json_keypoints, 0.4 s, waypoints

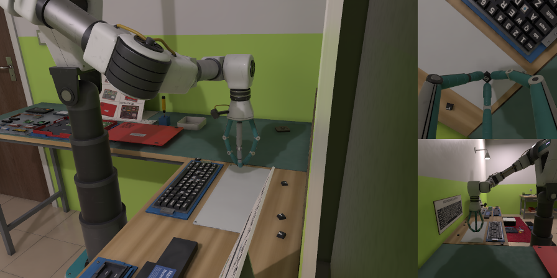R 496 49 48, 1 0 -100, -9 100 0, 15, tips 0 -14 199, 12 7 199, -12 7 199. Base. Camera 628 -825 474, -24 90 -37, 97 25 -3
{"arm": {"points": [494.1, 49.0, 168.1, 497.2, 32.1, 48.1, 494.2, 66.5, 48.1], "thumb": [0.0, -13.6, 198.7], "index": [11.7, 6.7, 198.9], "middle": [-12.1, 6.8, 198.8]}, "base": [0.0, 0.0, 0.000]}

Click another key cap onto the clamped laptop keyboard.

{"arm": {"points": [411.5, 40.4, 167.0, 420.8, 36.6, 47.0, 402.9, 45.5, 47.0], "thumb": [0.0, -12.0, 198.2], "index": [9.3, 5.4, 198.2], "middle": [-9.5, 5.3, 198.1]}}
